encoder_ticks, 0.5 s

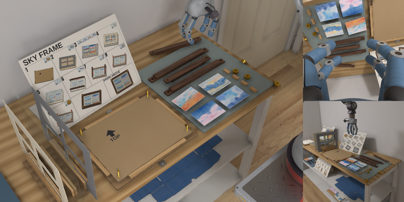R joints 8 30 100 -1 50 -88, 739 -83 1124, 0 -1 -100, 17 99 -1, 59, tips 18 -42 147, 18 33 147, -18 33 147, -18 -33 147. Torso joints 560. Base. Camera -3 735 1919, 54 -45 -72, -64 -77 0
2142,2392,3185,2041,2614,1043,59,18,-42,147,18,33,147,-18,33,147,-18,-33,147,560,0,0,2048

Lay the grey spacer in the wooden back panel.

2001,2481,3035,2047,2671,1233,25,18,-22,147,18,17,147,-18,17,147,-18,-17,147,560,0,0,2048
